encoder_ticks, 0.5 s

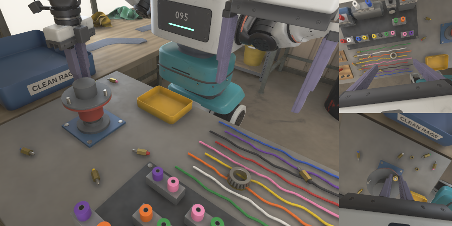R joints 136 25 -127 99 -50 74 127, 445 -133 984, 0 0 -100, -96 -28 0, 23. L joints 143 60 -110 97 120 -113 40, 380 340 1118, 0 0 -100, 0 -100 0, 128. Torso joints 291. Base. Camera 740 432 1326, -62 -49 -62, -63 77 2
3593,2335,598,3169,1475,2889,3494,23,3679,2726,799,3157,3414,761,2498,128,291,0,0,2048

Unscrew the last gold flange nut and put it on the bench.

3593,2335,598,3169,1475,2890,3494,0,3679,2726,799,3157,3414,761,2498,128,291,0,0,2048
